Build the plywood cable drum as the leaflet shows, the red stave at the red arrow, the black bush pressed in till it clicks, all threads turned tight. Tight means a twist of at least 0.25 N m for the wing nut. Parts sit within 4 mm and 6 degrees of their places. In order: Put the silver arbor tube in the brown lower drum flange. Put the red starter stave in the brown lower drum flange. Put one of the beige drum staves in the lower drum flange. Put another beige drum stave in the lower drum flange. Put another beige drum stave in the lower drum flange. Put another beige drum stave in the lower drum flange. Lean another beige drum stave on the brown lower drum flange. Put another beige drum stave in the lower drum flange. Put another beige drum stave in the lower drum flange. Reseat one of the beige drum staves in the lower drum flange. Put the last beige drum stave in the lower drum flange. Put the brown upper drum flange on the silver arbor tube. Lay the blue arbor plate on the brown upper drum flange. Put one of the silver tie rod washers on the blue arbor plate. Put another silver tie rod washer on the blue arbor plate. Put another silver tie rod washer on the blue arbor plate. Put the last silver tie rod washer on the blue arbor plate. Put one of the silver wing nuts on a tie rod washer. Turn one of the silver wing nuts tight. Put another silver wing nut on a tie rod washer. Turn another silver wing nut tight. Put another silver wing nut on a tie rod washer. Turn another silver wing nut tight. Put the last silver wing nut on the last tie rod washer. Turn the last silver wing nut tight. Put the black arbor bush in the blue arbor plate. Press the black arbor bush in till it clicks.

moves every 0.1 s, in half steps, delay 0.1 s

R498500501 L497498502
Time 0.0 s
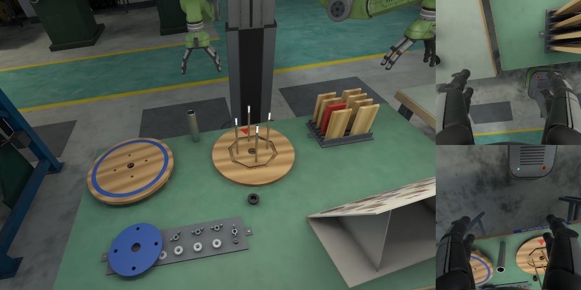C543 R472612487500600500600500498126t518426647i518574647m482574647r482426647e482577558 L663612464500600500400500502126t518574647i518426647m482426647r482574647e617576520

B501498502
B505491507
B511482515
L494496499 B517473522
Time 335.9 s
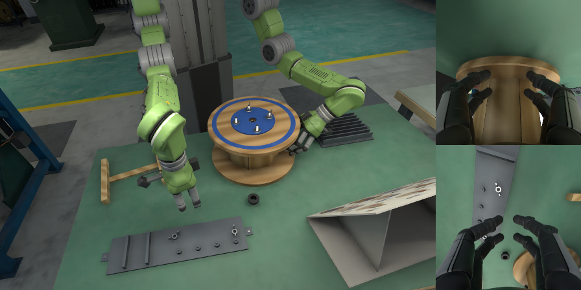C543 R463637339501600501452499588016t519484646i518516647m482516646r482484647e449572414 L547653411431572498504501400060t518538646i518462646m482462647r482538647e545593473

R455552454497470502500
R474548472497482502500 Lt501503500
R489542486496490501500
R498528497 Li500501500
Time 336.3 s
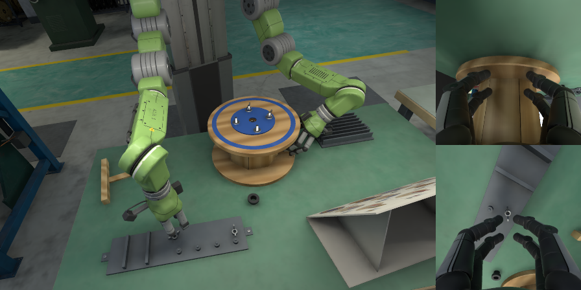C543 R456647332500600501439500579016t519484646i518516647m482516646r482484647e448573408 L547653411431572498504501400060t518538646i518462646m482462647r482538647e545593473

R500512500 Lt501503501
hold
R501500502500500500500
hold
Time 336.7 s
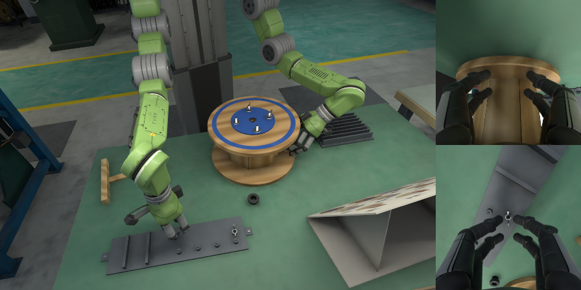C543 R456649332501600500439500579016t519484646i518516647m482516646r482484647e448574408 L547653411431572497504500400060t518538646i518462646m482462647r482538647e545593473

Li500501501
Lt501502501
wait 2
R492510493
R486520488
R487526490
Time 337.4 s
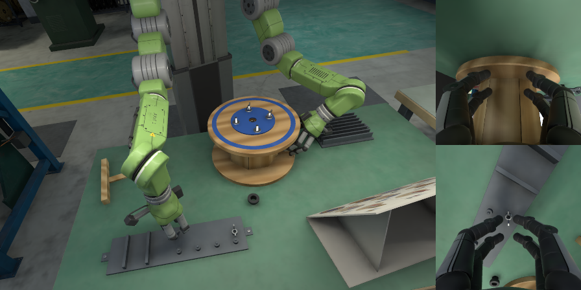C543 R455651331500600500439500579016t519484646i518516647m482516646r482484647e447574406 L547653411431572497504500400060t518538647i518462647m482462647r482538647e545593473

R492524493
R496524498
R498522501 Lt501503500
R501514502
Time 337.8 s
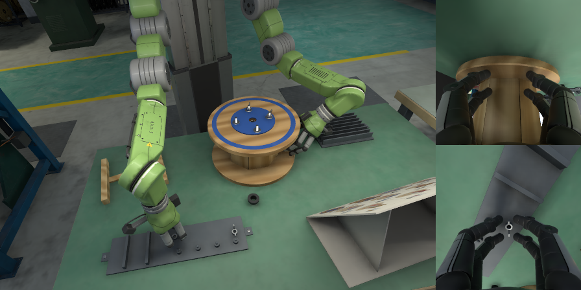C543 R453656330500600500439500579016t519484646i518516647m482516646r482484647e447575404 L547653411431572497504500400060t518538647i518462647m482462647r482538647e545593473

R501502502498500501500
hold
hold
R502500499t500502500i500497500m500498500r500503500
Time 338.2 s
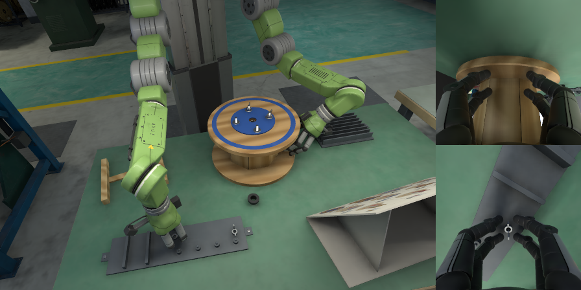C543 R453657330500600500439500579016t519484646i518516647m482516646r482484647e447576405 L547653411431572498504500400060t518538646i518462647m482462647r482538647e545593473

Rt500505500i500495500m500495500r500505500
Ri500494500r500505500
Rt500505500i500494500m500495500r500505500
Rt500505500i500494500m500495500r500505500
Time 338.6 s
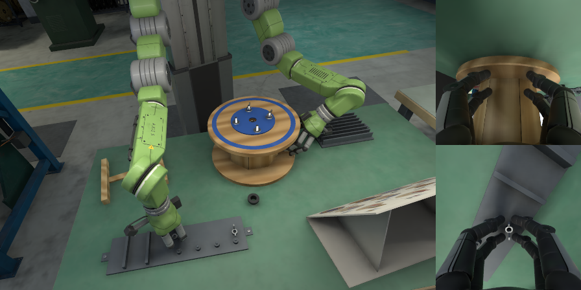C543 R454657330500600500439500579006t519489646i518511647m482512647r482488647e447576404 L547653411431572498504500400060t518538646i518462647m482462647r482538647e545593473

Rt500505500i500494500m500495500r500505500
R500496503t500505500m500495500r500506500
R500480503t500501500i500497499m500498499r500502499
R501462502t500508495i500485492m500486493r500514492
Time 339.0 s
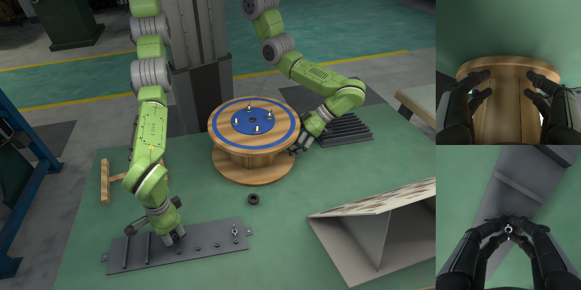C543 R453657330500600500439500579000t519493647i518507648m482509647r482492648e447575405 L547653411431572498504500400060t518538646i518462647m482462647r482538647e545593473

R509446508t500503497i500493496m500494496r500506496 Li500502501
R521438521t500502499i500495498m500496498r500505498
R543436540501504502500i500496498
R563438557503508500500
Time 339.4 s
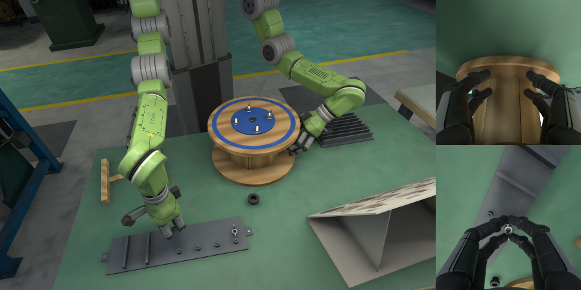C543 R456645333500600499439501579000t519493646i518505646m482508646r482492646e448573411 L547653411431572498504501400060t518538646i518462647m482462647r482538647e545593473

R578440569502508499500
R582444576502508499500m500495498
R582446578503508500500i500496498
R584446577503508500500
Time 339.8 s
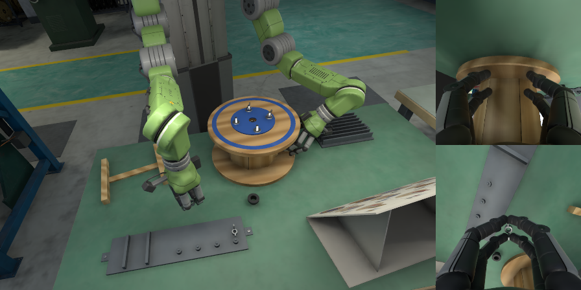C543 R472633347500600499444501583000t519493646i518506646m482508646r482492647e451572423 L547653411431572498504501400060t519538646i518462647m482462647r482538647e545593473

R584448577502508499500
R585450579502508499500
R586452580504508499500 Lt500502501
R586454580504508499500e513498520
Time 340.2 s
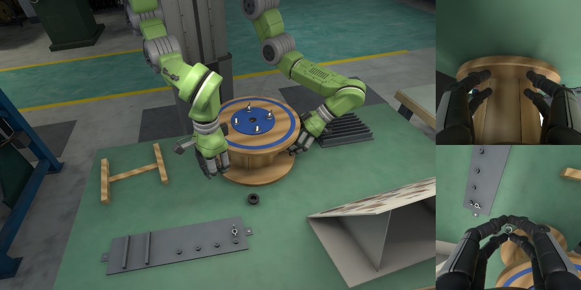C543 R490622363500600498449501586000t519493646i518506646m482508646r482492647e453570431 L547653411431572498504501400060t518538646i518462647m482462647r482538647e545593472

R586458583502508499500t500502499e515502516
R584462584502508499500 Lt501502501
R581468584503508500500 Li500501500
R578474579503508500500
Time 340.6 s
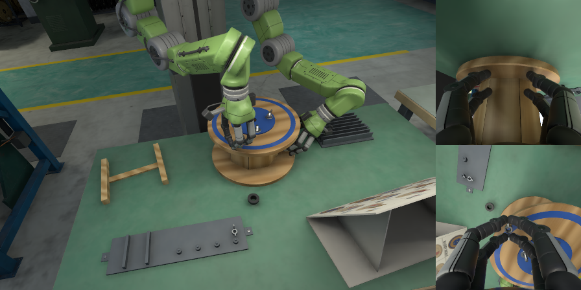C543 R508613380500600498454501589000t519493646i518506646m482508646r482492647e456570435 L547653411431572498504501400059t518538647i518462647m482462647r482538647e545594473

R567482572502508499500
R554490562503506498500 Lt501502500
R538500547
R524506535502502499500
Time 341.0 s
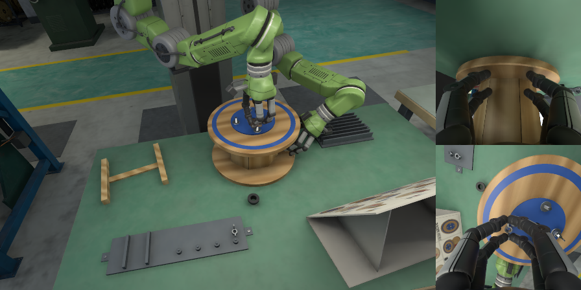C543 R521610394500600499458501591000t519493646i518506646m482508646r482492647e460569436 L547653411431572497504500400060t518538647i518462647m482462647r482538647e545594473

R513506520
R506504511i500496498
hold
hold
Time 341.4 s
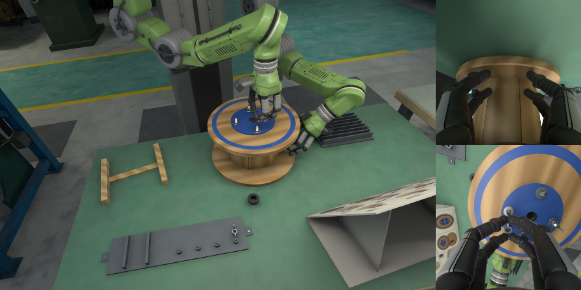C543 R524611398500600499459501591000t519493646i518506646m482508646r482492647e460570437 L547653411431572497504500400060t518538647i518462646m482462647r482538647e545594473

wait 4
Lt501502500
hold
hold
R486502495
R473502488
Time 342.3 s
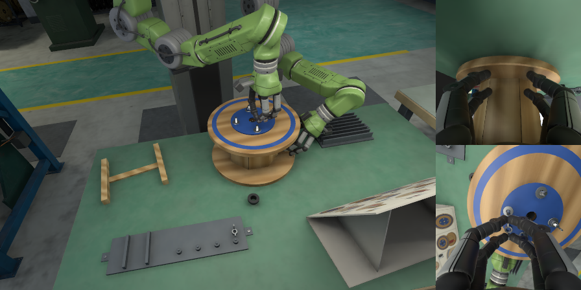C543 R523611398501600500459501591000t519493646i518506646m482508646r482492647e460570437 L547653411431572498504500400060t518538646i518462646m482462647r482538647e545594473

R470506487 Li500501501
R476508491
R486512495
R496514498
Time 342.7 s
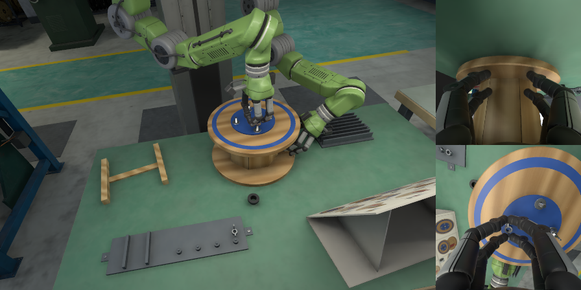C543 R518613396501600500459501591000t519493646i518506646m482508646r482492647e457571438 L547653411431572498504500400060t518538646i518462646m482462647r482538647e545594473

R500510500 Lt501501501
R500504500t500512493i500482490m500479489r500521489
Rt500521486i500470479m500467479r500533478
Rt500522486i500469478m500466477r500534476
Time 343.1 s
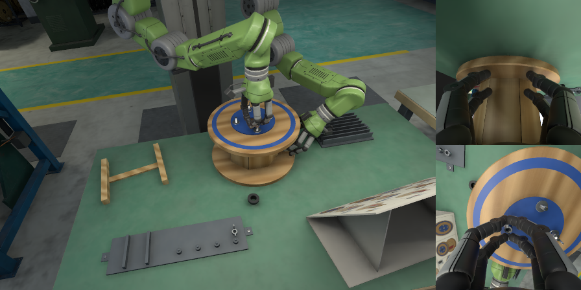C543 R518614395501600500459500591000t519495645i518503645m482507646r482494646e457572438 L547653411431572498504500400060t518538647i518462647m482462647r482538647e545594473

Rm500467478r500534477
R500504500t499522487
R500510500t499523486i500468477m500466477r500534476e498498501 Lt501502500
R500512500i500467477r500535476
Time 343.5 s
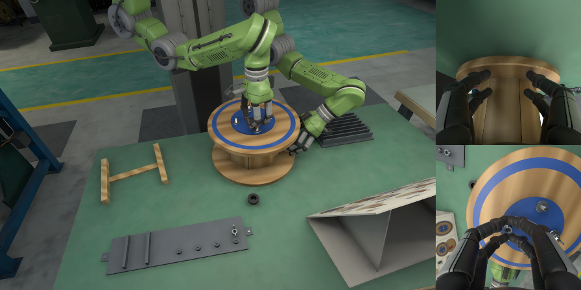C543 R518615395500600500458500591000t519494645i518504645m482507645r482494646e457572438 L547653411431572497504500400060t519538647i518462647m482462647r482538647e545594473

R501512502500502500500t500525485i500466476m500465476r500536475
Rt500525484i500465475m500464475r500536474
Rt500527482i500463472m500462472r500538471
Rt500530479i500460467m500459467r500541466
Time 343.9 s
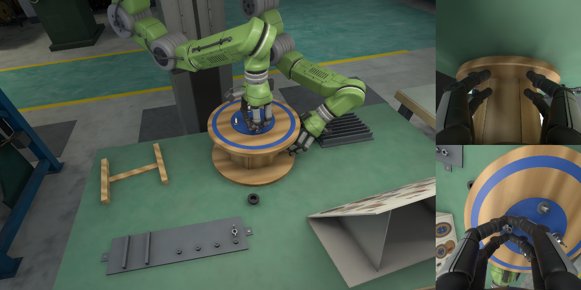C543 R517616395500600500459501591000t519495645i518504645m482507645r482494645e456573438 L547653411431572498504500400060t519538647i518462647m482462647r482538647e545593473

Rt500531477i500458464m500457464r500543463
Rt499531478i500458465m500457465r500543464
Rt499523486i500468477m500466477r500533477 Lt500501500
Rt499506496i500490494m500488493r500512493
Rt500493501i500508501m500505500r500494500
Rt500492501i500510501m500507501r500492501
Rm500508502r500491502 Li500501500
R500500500t500496501r500494501
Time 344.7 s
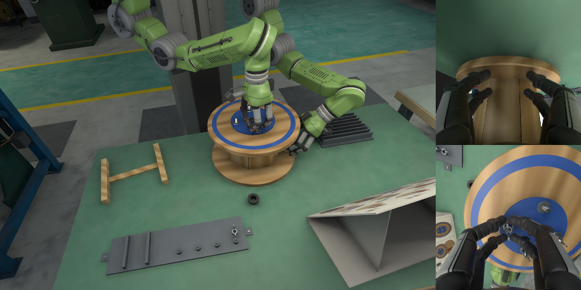C543 R518617395500600500459500591009t519487646i518512646m482513646r482487646e456573438 L547653411431572498504501400060t518538646i518462647m482462647r482538647e545593473

Ri500502501m500502501r500498501
R497498500m500499500r500501500
R498488501
R500480500 Lt501501501
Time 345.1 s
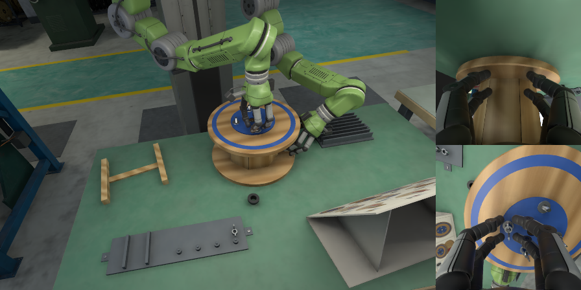C543 R518616395500600500459500591012t519486646i518514647m482514647r482486647e456572438 L547653411431572498504501400060t518538646i518462646m482462647r482538647e545593473

R500476500 Li500501501
R498478501
hold
R500496500
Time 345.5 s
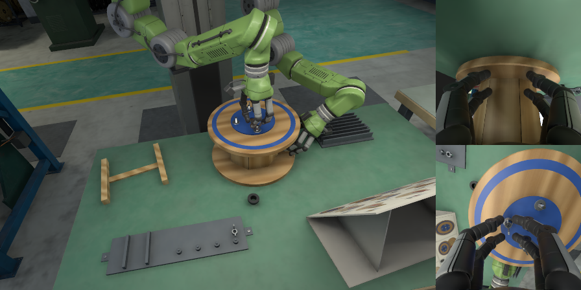C543 R518612395501600500459501591012t519486646i518514647m482514647r482486647e457570438 L547653411431572497504500400060t518538647i518462647m482462647r482538647e545593473

hold
Lt501501500
R500500500500498500500t500502500i500497500m500497500r500503500
R497498502500492500500t500504500i500495500m500494500r500505500
R495496506498484501500t500504500i500495500r500505500
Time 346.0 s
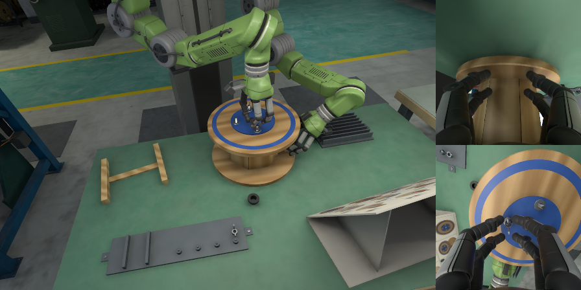C543 R518612395500600500458500591010t519487646i518513647m482513647r482487647e457570438 L547653411431572498504500400060t518538647i518462647m482462647r482538647e545593473

R493496508494476505500t500504500i500495500m500494500r500506500
R492496509490470510500t500504500i500495500m500494500r500506500e498500507
R492494509484468515500t500504500i500495500e502504509
R493494510480468520500t500504500e503504510
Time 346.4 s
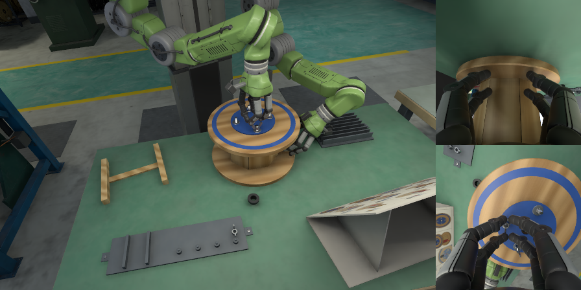C543 R516611397496600494442502582000t519492646i518507647m482507648r482493647e456570440 L547653411431572498504500400060t518538647i518462647m482462647r482538647e545594473

R494496512477468525500t500509496i500486494m500485493r500515493e506496511
R494496512475470529500t500513493i500480489m500479488r500522488e508494511
R493496510476474528500t500506497i500490495m500490495r500511495e510494510
R494498509479480526500t500503499i500494497m500494497r500507497e510496507 Le500502500
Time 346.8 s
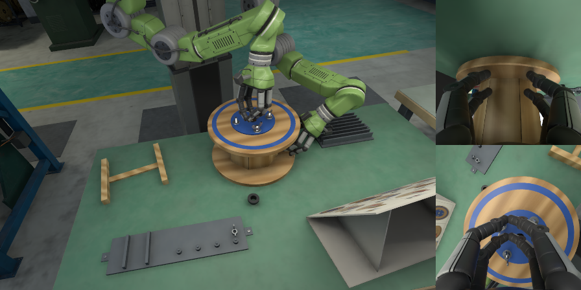C543 R514609398481595475425503566000t519494646i518505647m482505647r482494647e457569442 L547653411431572498504500400060t518538647i518462647m482462647r482538647e545593473

R496500505488488517500t500502499i500495498r500506497
R500500503495496506500m500494497
Rr500506497
Rr500506497
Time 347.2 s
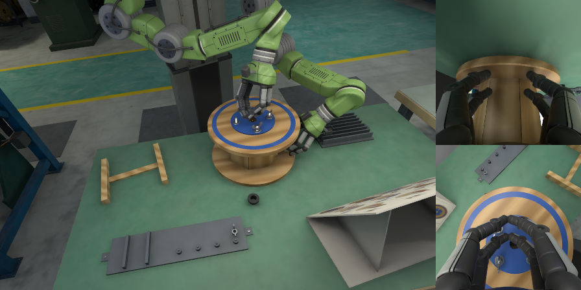C543 R514609399474590466420500560000t519493647i518506647m482506647r482494647e458568443 L547653411431572498504500400060t518538647i518462647m482462647r482538647e545593473

R499502498m500494497
R500510497
R500520497m500495497r500505497
R499524498i500495497
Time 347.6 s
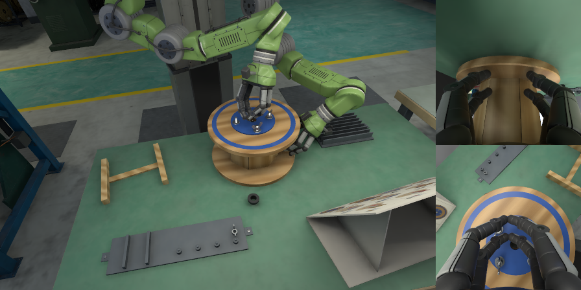C543 R514611399474590466420500560000t519493647i518506647m482506647r482494647e458570442 L547653411431572498504500400060t518538647i518462647m482462647r482538647e545593473

R502520499r500505498
R519512498t500502498m500495498
R538504494
R544500482i500496498r500505498
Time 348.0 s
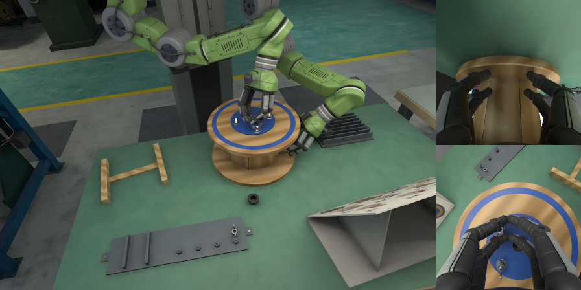C543 R518614398474590466420500560000t519493646i518505646m482507647r482495646e462571441 L547653411431572498504500400060t518538647i518462647m482462647r482538647e545593473

R539498468m500495498
R523500457r500503498
R503500455
R484500462
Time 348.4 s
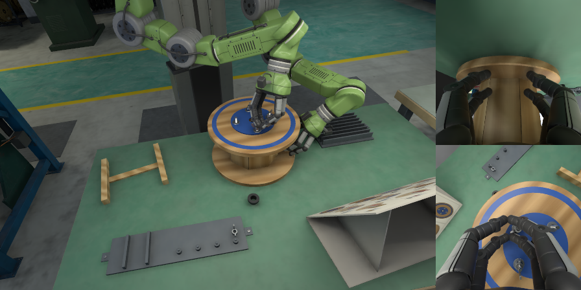C543 R523614391474590466420499560000t519493646i518505646m482507647r482494646e468571438 L547653411431572498504500400060t518538647i518462647m482462647r482538647e545593473

R467500473
R456500491
R449502509m500497498
R452504526r500505498
